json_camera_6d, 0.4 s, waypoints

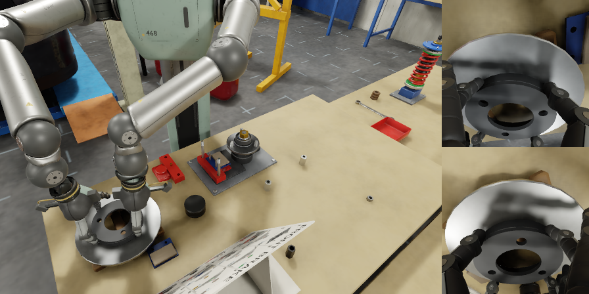R -351 216 729, 12 70 70, -21 -67 71, 78, tips 0 -49 145, 23 89 140, 0 47 147, -23 89 140. L -239 203 749, -14 75 65, 23 66 -71, 78, tips 0 46 145, 23 -86 142, 0 -49 146, -23 -87 141. Base. Camera 707, 1 -74 -67
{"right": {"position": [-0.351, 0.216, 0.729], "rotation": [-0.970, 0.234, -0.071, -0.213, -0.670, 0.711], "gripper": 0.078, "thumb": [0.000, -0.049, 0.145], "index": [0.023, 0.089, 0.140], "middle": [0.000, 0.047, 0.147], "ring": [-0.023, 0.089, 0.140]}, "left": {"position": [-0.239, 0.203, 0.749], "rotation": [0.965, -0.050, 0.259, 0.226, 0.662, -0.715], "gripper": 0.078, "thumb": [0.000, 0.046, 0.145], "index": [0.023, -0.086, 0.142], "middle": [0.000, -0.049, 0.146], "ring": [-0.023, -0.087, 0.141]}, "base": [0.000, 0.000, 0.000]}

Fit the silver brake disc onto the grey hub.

{"right": {"position": [-0.320, 0.183, 0.713], "rotation": [-0.963, 0.262, -0.063, -0.227, -0.664, 0.713], "gripper": 0.063, "thumb": [0.000, -0.024, 0.142], "index": [0.023, 0.084, 0.143], "middle": [0.000, 0.014, 0.141], "ring": [-0.023, 0.084, 0.143]}, "left": {"position": [-0.249, 0.170, 0.725], "rotation": [0.963, -0.014, 0.271, 0.215, 0.651, -0.728], "gripper": 0.063, "thumb": [0.000, 0.025, 0.142], "index": [0.023, -0.089, 0.140], "middle": [0.000, -0.013, 0.141], "ring": [-0.023, -0.081, 0.144]}, "base": [0.000, 0.001, 0.000]}
